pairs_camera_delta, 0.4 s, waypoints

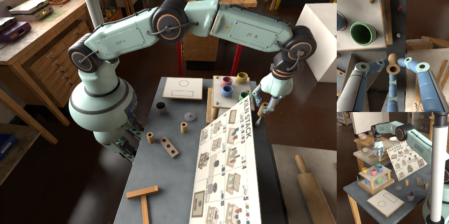R 370 -23 658, 9 64 76, 71 50 -50, 24, tips 0 -20 147, 18 10 146, -17 10 147. Base. Camera 705, -9 -64 -76

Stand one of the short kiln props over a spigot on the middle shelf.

position x=-8 y=-92 z=+9 rotation rx=+1.1 ry=+9.1 rz=+10.5 grip=-15 thumb thumb_x=+0 thumb_y=+7 thumb_z=-3 index index_x=-7 index_y=-3 index_z=-3 middle middle_x=+8 middle_y=-5 middle_z=-4 | base forward=+0 left=+0 turn_left=+0.0
